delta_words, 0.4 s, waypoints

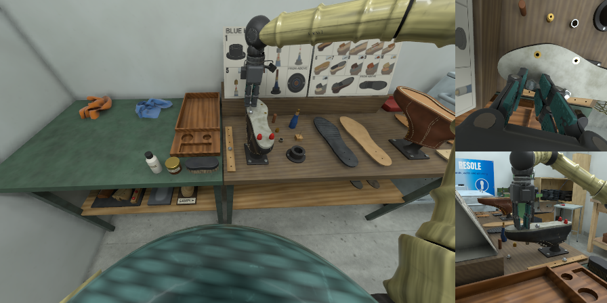R 99 342 597, 0 100 0, -6 0 -100, 25. Camera 501, 0 75 66, 100 0 0

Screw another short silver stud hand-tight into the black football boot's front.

R right 1 ccw 28
